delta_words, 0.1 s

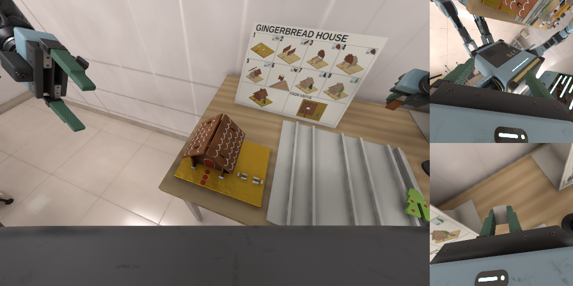R 586 288 382, 40 76 52, 79 1 -61, 24. L -259 182 218, 65 48 -59, 65 -75 10, 110. Base. Head 0 54. Camera 431, 0 81 59, 100 0 0

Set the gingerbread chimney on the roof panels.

R left 48 up 29 near 36 ccw 9 close 24 L right 0 B500500500
